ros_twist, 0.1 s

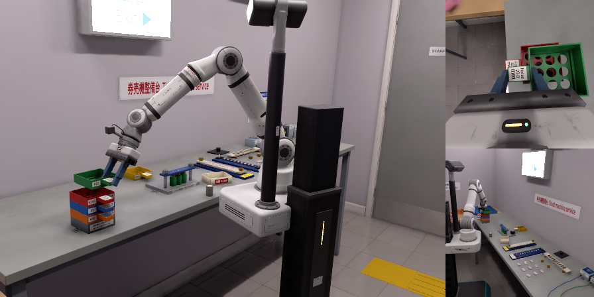R 157 635 165, -17 54 -83, 95 30 0, 48. Base. Camera -1088 1024 576, 81 -54 -22, -55 -84 4

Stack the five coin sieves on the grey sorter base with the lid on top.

twist: {linear: {x: -0.037, y: 0.037, z: -0.005}, angular: {x: 0.00, y: 0.00, z: 0.00}}
gripper: {position: 0.036}
cmd_vel: {linear: {x: 0.000, y: 0.000}, angular: {z: 0.00}}
